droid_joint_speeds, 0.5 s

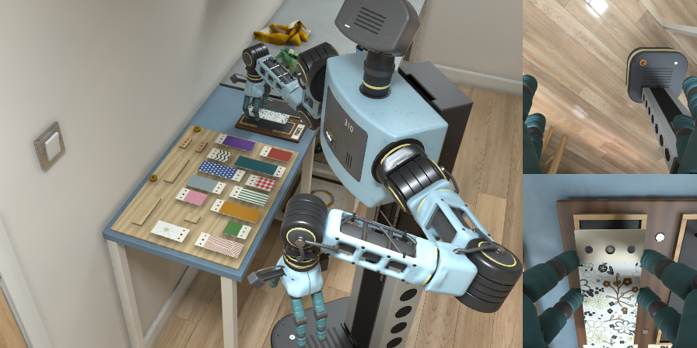R joints -17 20 77 88 21 -102 59, 90 -646 57, -1 0 -100, -66 -76 1, 45, tips 19 -30 131, 19 31 131, -19 31 131, -19 -31 131. L joints 151 79 -131 113 107 -105 122, 384 369 397, 0 0 -100, 0 -100 0, 112, tips 19 66 131, 19 -66 131, -19 -66 131, -19 66 131. Torso joints 789. Base. Camera 676 936 1288, -27 -69 -67, -94 35 2

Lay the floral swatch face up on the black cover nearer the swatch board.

[0.01, -0.01, -0.01, -0.04, -0.01, 0.05, -0.01, 0.73, 0.000, 0.000, 0.000, 0.000, 0.000, 0.000, 0.000, 0.000, 0.000, 0.000, 0.000, 0.000, 0.00, 0.00, 0.00, 0.00, 0.00, 0.00, 0.00, 0.00, 0.000, 0.000, 0.000, 0.000, 0.000, 0.000, 0.000, 0.000, 0.000, 0.000, 0.000, 0.000, 0.000, 0.000, 0.000, 0.000]
